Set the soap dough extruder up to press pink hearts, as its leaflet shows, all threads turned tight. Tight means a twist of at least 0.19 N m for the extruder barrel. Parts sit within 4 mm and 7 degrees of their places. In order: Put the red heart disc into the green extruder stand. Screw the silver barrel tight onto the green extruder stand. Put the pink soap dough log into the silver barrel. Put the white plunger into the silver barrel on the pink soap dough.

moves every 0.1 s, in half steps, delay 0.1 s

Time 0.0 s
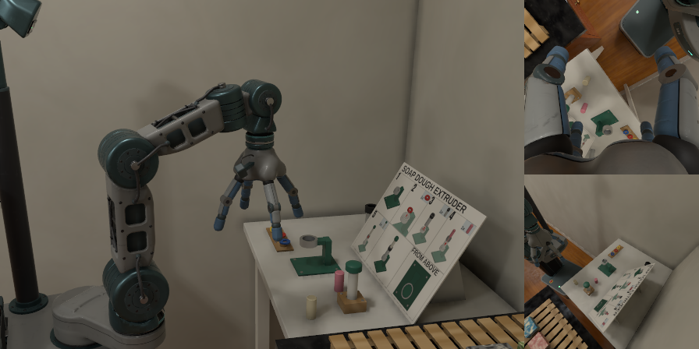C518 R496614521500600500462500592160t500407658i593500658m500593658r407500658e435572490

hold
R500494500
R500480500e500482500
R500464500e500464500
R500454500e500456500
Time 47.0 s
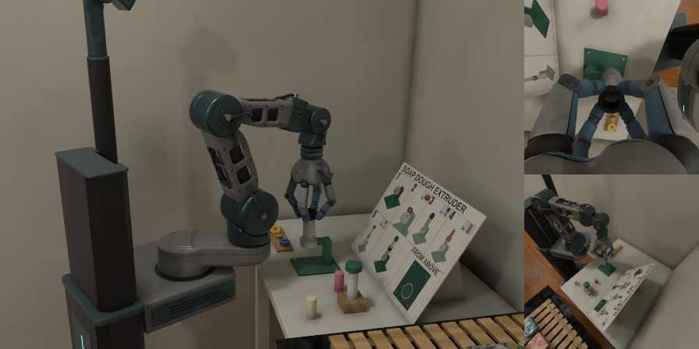C518 R530640590500600500419499558033t500474656i525500657m500527657r473500657e470564552

R503498501499608498500
R503498501500608500500
R503498501500608500500
R503498501500608500500e481502540
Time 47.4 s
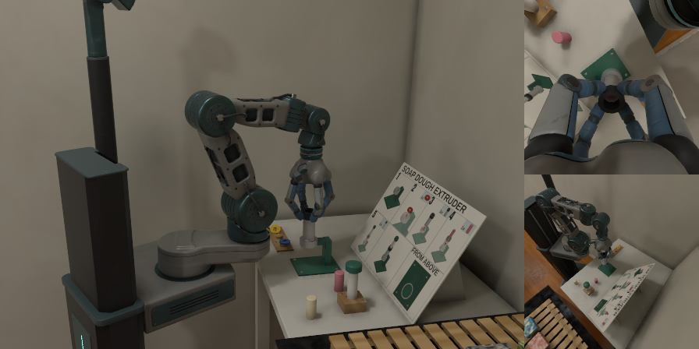C518 R530640590500600500486500599033t500474656i525500657m500526657r473500657e466565558

R503498501500608500500
R504498500500608500500
R504498498500608500500
R504498498499608498500
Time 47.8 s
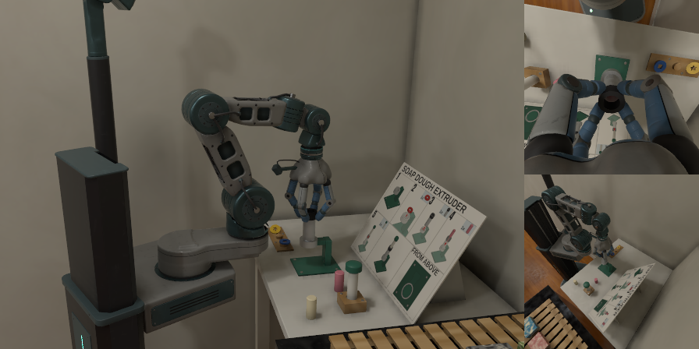C518 R530641590500600500561500579033t500474656i525500657m500526657r474500657e463565566

R504498498499608498500
R504498498500608500500
R504498498500608500500
R504498498500608500500
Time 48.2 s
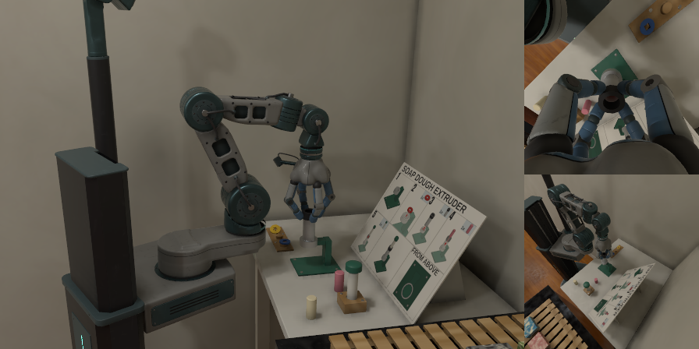C518 R530641590500600500599500511033t500474656i525500657m500526657r474500657e460565575

R504498498500608500500
R502496499500608500500
R502496499500608500500
R502496499500608500500
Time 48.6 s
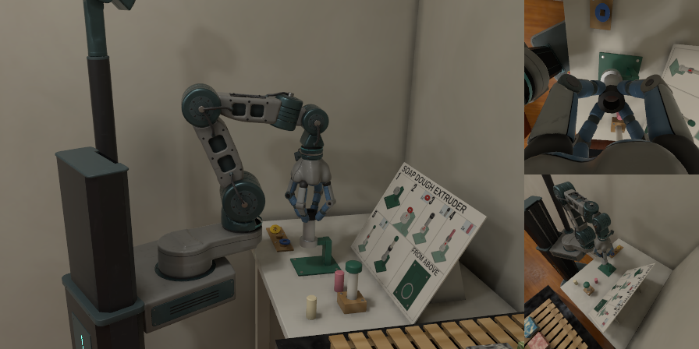C518 R530641590500600500577500436033t500474656i525500657m500526657r473500657e459564583

R501496497500608500500
R501496497500608500500
R502496499498608501500
R502496499498608501500
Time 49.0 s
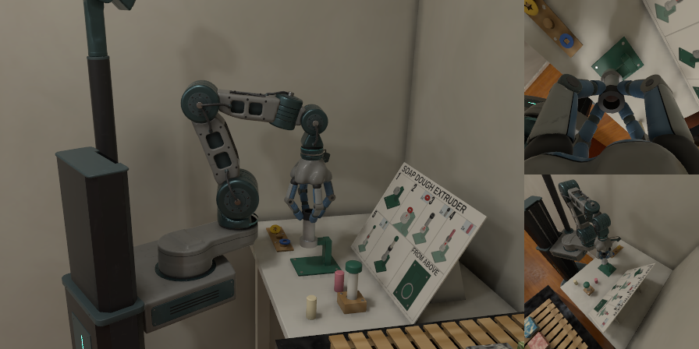C518 R530641590500600500507500400033t500474656i525500657m500526657r473500657e459563589

R502496499499606498500
R500496500499606498500
R500496500500608500500
R500496500500608500500
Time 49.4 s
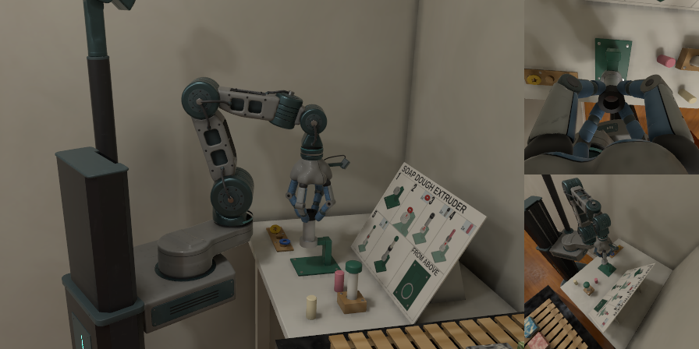C518 R530641590500600500433500425033t500474656i525500657m500526657r473500657e460562594

R500496500500602500500
R500496500500566500500
R500498500500528500500
hold
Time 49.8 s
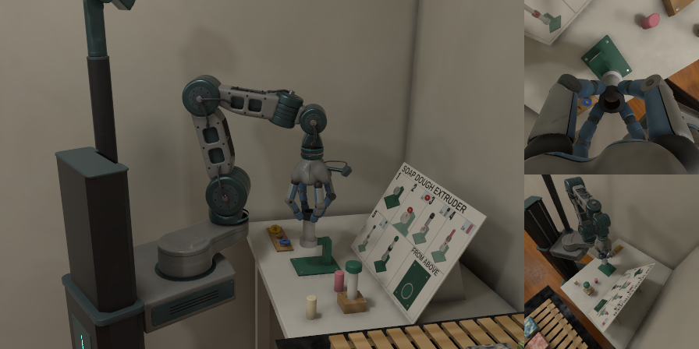C518 R531640590500600500404500473035t500475656i525500657m500529658r471500658e460561596

Rt500510495m500476488r526500487
Rt500507497i484500493m500481492r520500491
R496496502t500502499i495500498m500493498r507500498
Rt500499500i501500500m500501500r499500500
Rt500497500i503500500m500503500r497500500
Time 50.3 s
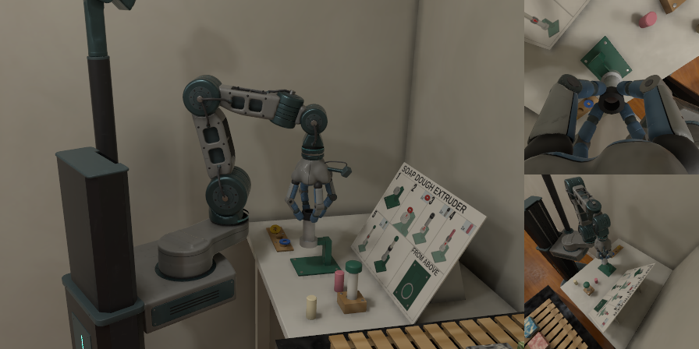C518 R531640590500600500403500474036t500475656i525500657m500530658r469500659e460561596

Rt500495500i505500499m500505499r496500499
Rt500493500i508500499m500505499r496500499
Rt500494501i509500500m500502500r498500500
R500496500500498500500i505500501
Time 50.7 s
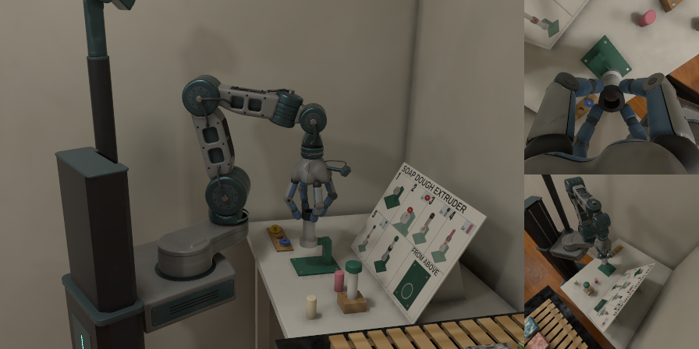C518 R530640590500600500403500475048t500468656i532500657m500535657r465500658e460561596

R501478497500486500500i501500501
R506462488500472500500r501500499
R521466459500466500500i499500500
R537480429500464500500t500504501i494500500m500494500r506500500
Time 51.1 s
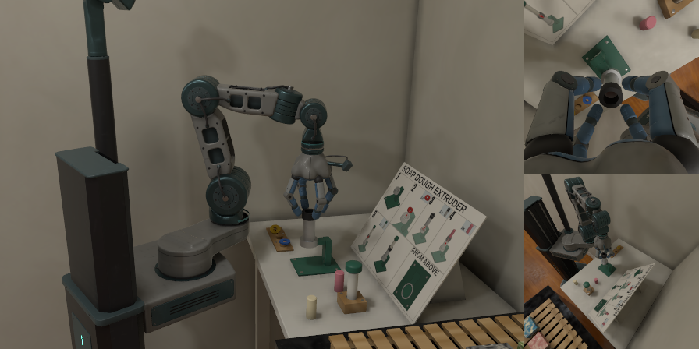C518 R531635588500600500408500462050t500466657i535500658m500535658r465500658e461561595

R548506413500464500500t500504500r505500500
R548530411500466500500t500505500i495500500m500494500r505500500
R544550415500466500500t500503499i496500499m500496499r503500499
R540564421498466501500t500507497i490500496m500490496r510500496
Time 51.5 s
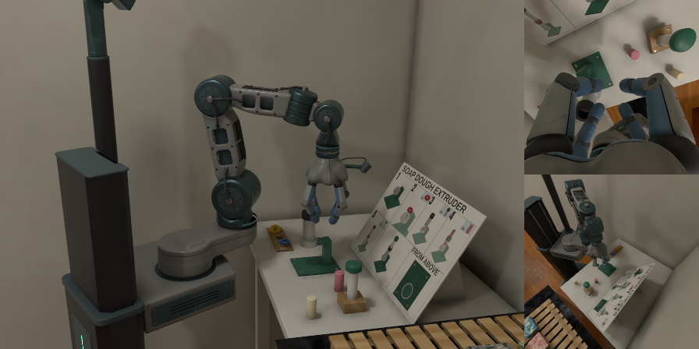C518 R541637570500600501421500439039t500470657i529500658m500529658r471500657e475560589

R533578438497466499500t500503499i495500498m500495498r505500498
R522582457499466498500t500506498i489500496m500489496r511500496
R511572477499466498500t500509496i485500493m500485493r515500493
R504554489499468498500t500499501i501500501m500501501r498500501
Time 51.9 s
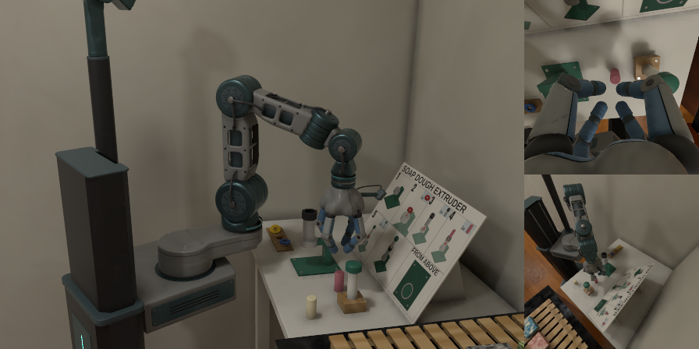C518 R547654558499600501439500421024t500477655i520500654m500519654r480500654e487559581

R499528498499480498500t500494504i511500505m500511505r490500505
R500508500499492498500t500493504
Rm500508503r493500503
Rt500499500
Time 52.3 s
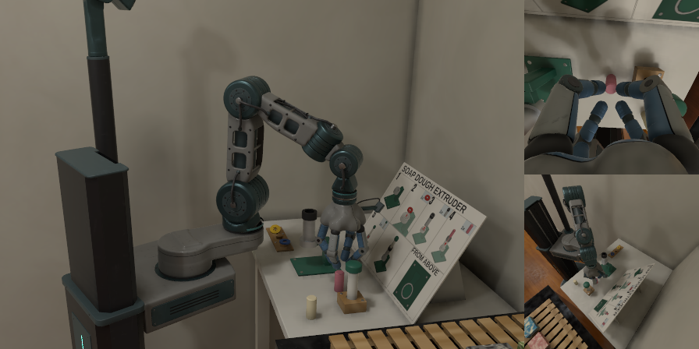C518 R547659557500600500450500414033t500473658i526500657m500526657r475500657e488559581

R501504502i501500500
R499518503
R498534501
R500542500
